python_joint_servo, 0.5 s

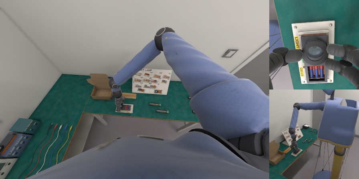R joints 87 2 -129 105 -52 -12 -153, 536 103 58, -1 1 -100, 95 -30 -2, 41, tips 0 -32 159, 15 31 160, -15 31 160. Torso joints 889. Base. Head -5 55. Camera 130 -9 934, 57 -5 -82, -9 -100 0
arm.servo_j([1.514, 0.032, -2.258, 1.825, -0.900, -0.208, -2.671])
arm.gripper.move(0.041)
arm.move_thumb(0.000, -0.032, 0.159)
arm.move_index(0.015, 0.031, 0.160)
arm.move_middle(-0.015, 0.031, 0.160)
torso.move(0.889)
base.move(0.000, 0.000, 0.000)
head.move(-0.087, 0.960)

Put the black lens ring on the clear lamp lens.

arm.servo_j([1.502, 0.024, -2.274, 1.808, -0.882, -0.212, -2.678])
arm.gripper.move(0.026)
arm.move_thumb(0.000, -0.026, 0.156)
arm.move_index(0.015, 0.026, 0.158)
arm.move_middle(-0.015, 0.027, 0.159)
